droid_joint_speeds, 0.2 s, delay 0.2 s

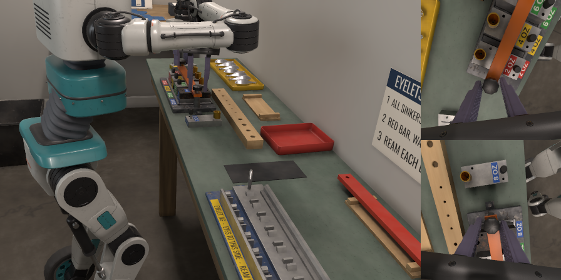R joints 94 30 -89 112 -85 92 28, 389 -86 86, 0 0 -100, -81 58 0, 38. L joints 109 40 -110 96 -76 81 -26, 485 202 86, 0 0 -100, -98 -21 0, 38. Torso joints 348. Base. Camera -329 -1246 566, 50 74 -44, 84 -53 6

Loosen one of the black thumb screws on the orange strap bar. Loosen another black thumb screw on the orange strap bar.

[0.02, 0.01, -0.04, 0.01, 0.01, -0.05, 2.23, 0.71, -0.12, 0.03, 0.16, 0.02, -0.10, 0.08, -2.20, 0.70, 0.003, 0.000, 0.000, 0.00]
